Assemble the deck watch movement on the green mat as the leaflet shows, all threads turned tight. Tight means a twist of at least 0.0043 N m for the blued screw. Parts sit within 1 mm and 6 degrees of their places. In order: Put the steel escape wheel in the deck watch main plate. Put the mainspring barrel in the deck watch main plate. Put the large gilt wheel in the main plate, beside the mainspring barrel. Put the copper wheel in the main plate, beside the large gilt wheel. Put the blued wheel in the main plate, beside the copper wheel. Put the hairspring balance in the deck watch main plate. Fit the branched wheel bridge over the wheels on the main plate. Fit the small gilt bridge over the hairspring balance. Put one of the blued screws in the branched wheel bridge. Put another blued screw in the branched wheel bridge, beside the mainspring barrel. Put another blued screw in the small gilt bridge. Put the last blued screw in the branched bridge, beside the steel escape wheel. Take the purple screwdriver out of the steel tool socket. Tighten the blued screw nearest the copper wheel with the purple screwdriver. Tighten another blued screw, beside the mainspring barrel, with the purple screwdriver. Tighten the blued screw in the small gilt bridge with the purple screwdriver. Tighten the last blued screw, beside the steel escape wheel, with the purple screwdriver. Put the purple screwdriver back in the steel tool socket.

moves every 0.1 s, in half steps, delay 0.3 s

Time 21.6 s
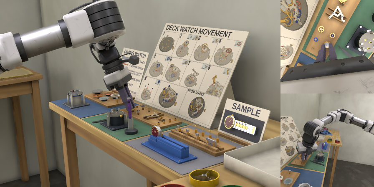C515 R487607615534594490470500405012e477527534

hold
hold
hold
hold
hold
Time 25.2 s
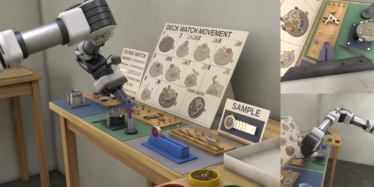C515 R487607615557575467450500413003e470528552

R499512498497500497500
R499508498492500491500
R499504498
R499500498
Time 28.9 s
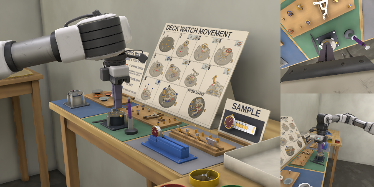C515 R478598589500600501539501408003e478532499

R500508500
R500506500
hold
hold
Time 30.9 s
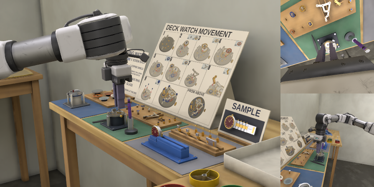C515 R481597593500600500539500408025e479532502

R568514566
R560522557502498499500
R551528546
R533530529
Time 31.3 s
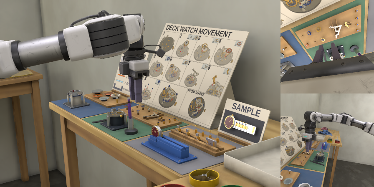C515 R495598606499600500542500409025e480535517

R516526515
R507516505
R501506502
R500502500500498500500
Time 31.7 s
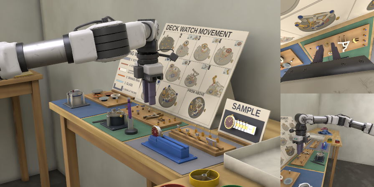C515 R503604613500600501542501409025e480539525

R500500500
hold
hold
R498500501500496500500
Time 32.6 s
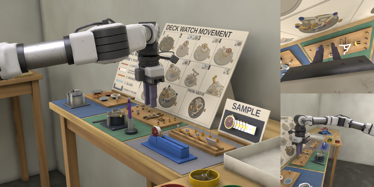C515 R503605613500600501545501411025e480539526

R500510500
R500508500
hold
R500502500
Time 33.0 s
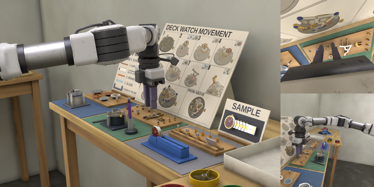C515 R503607613500600501546501411025e480540526

R500500500500500500487
hold
hold
hold
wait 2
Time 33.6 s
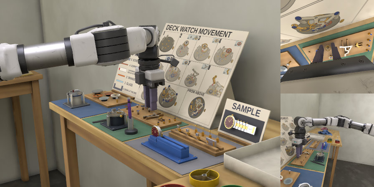C515 R503607613500600501546501411025e480541526

hold
R500500500500500500493
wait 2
R500500500503500492500
R500500500508500482500
R502500499512500474500
R502498499512500471500
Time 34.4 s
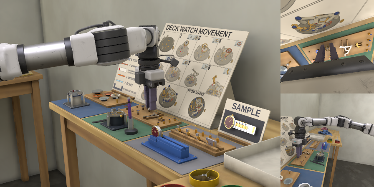C515 R503607613500600501546501411017e480540525

R502498499513500470500
R502500499513500470500
R502498499513500470500
R502498499513500470500
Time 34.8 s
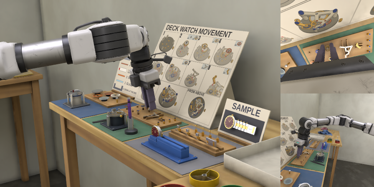C515 R503607613520598510546499411017e480536518

R500498500512500471500
R500496500510500475500
R499496498507500483500
R499494498503500492500
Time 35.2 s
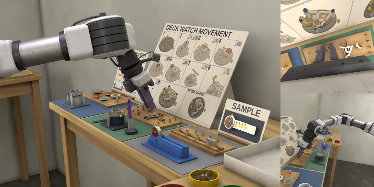C515 R503606613541589520546499411017e480533513

R497496497
R492498494
R489502491
R489504488
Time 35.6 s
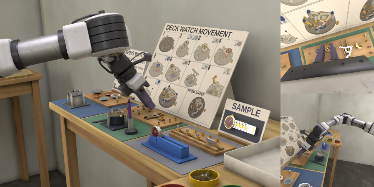C515 R503605613550583523546498411017e480533512

R491508489
R493508492
R496508495
R497506497
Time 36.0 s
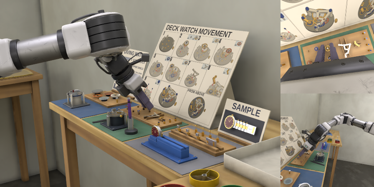C515 R500606611550583524546498411017e480533510

hold
hold
hold
R501502502
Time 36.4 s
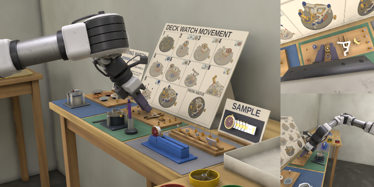C515 R500607610550584523546498411017e480533510

R501504502
R501504502
R500504500502500499500
R500502500
R500502500500500500510
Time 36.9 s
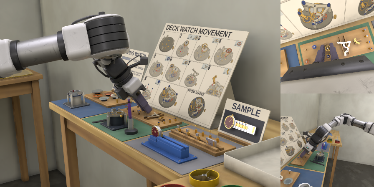C515 R500608610550584523546498411017e480533510

R500502500498500501508
hold
hold
hold
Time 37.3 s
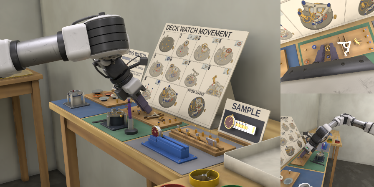C515 R500608610550583524546498411017e480534510

hold
hold
hold
R496494498
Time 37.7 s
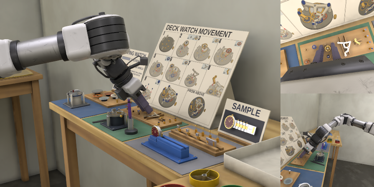C515 R500608610550583524546498411025e480534510

R492488497498500501487
R493488495492494509500
R497494497485488516500
R500496500483486520500
R498498501483486523500
R497500500483484523500
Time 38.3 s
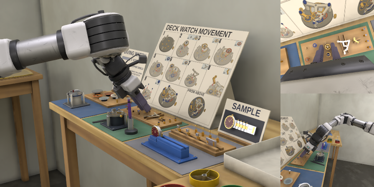C515 R499606609546586522548496413013e480532510

R497500500484482522500
R497500500486482523500
R497500500486484523500
R497500500487484522500
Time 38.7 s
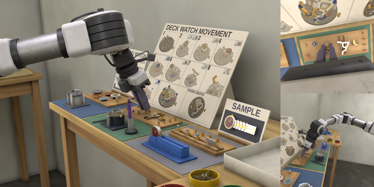C515 R498606609529595514559494419012e480532513

R497502500487484522500
R499502498488484523500
R500502500492484521500
R500502500495490512500
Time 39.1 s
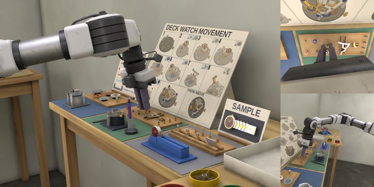C515 R498606609512599507569496428012e480535517

hold
hold
hold
R502502499497506500500
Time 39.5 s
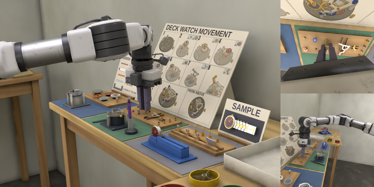C515 R498606609500600502576501435012e480537520

R503504497497512500500
R503506500
R503506500
R500506500
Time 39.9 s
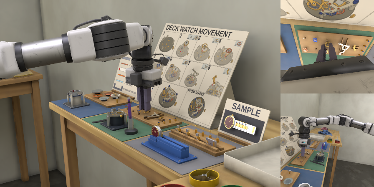C515 R498607609500600500574500433012e480537521

R500506500
hold
R500502500
R500500500500500500488
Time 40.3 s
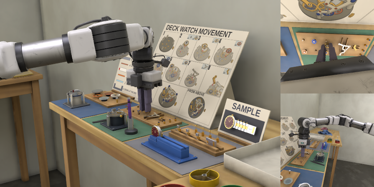C515 R498608609500600500572500431012e480537521

hold
hold
hold
hold
hold
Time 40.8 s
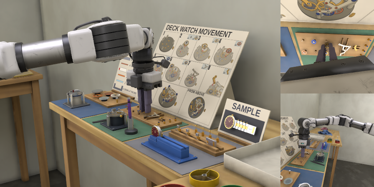C515 R498608609500600500572500431011e480538521

hold
hold
R500492500
R499482498
R493468492500498500500
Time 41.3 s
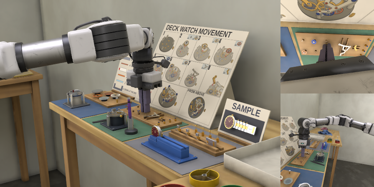C515 R498608609500600500572500431003e480538521

R484458485
R464456468500494500500
R448462453500492500500
R437474440500490500500
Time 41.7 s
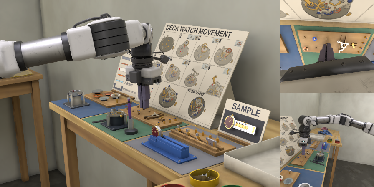C515 R497602607500600500573500431003e480534519

R435484437498490501500
R440496443498490501500
R449506451498492501500
R464512465
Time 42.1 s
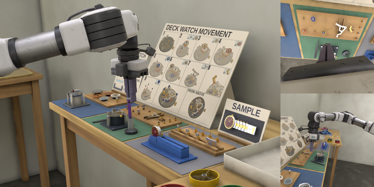C515 R485596596501600501577500436003e478528505

R477514480501496502500
R489510491
hold
hold
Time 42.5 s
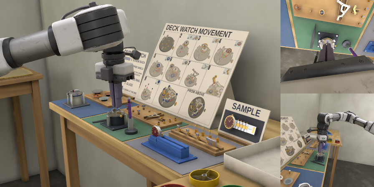C515 R476598588500600501580500440003e477528498

hold
R500500500500496500500
R500502500500492500500
R500502500500492500500
hold
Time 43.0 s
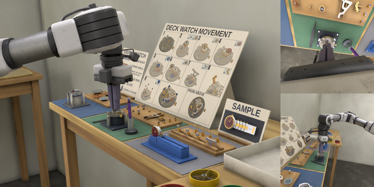C515 R476598588500600501581501441003e477528497

R500504500
R500506500
R500508500
R500506500
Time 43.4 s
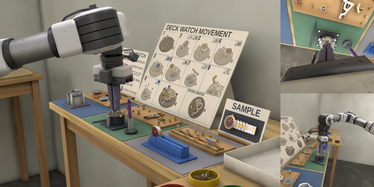C515 R476599588500600501583501444003e477529497

hold
hold
hold
R500500500500500500510
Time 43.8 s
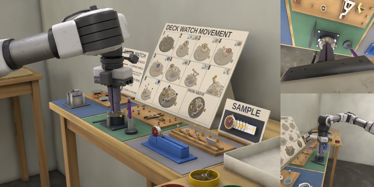C515 R476600588500600501583501444003e477529497

R500500500500500500506
hold
hold
hold
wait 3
